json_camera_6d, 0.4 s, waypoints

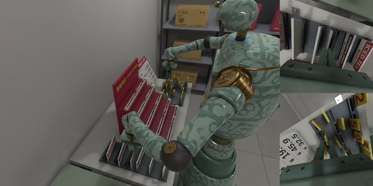R 242 -140 1441, 3 82 58, 83 30 -47, 16. L -28 296 891, 4 81 58, -96 -13 25, 5. Base. Camera 824, -3 -81 -58
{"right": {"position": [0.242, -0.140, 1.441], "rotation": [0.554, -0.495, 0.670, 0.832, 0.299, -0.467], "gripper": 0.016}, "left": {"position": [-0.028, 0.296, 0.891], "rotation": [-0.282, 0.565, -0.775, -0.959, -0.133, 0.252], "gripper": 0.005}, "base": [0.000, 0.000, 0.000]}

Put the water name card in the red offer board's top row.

{"right": {"position": [0.242, -0.140, 1.441], "rotation": [0.554, -0.495, 0.670, 0.832, 0.298, -0.467], "gripper": 0.016}, "left": {"position": [-0.028, 0.291, 0.887], "rotation": [-0.281, 0.565, -0.776, -0.959, -0.134, 0.250], "gripper": 0.000}, "base": [0.000, 0.000, 0.000]}
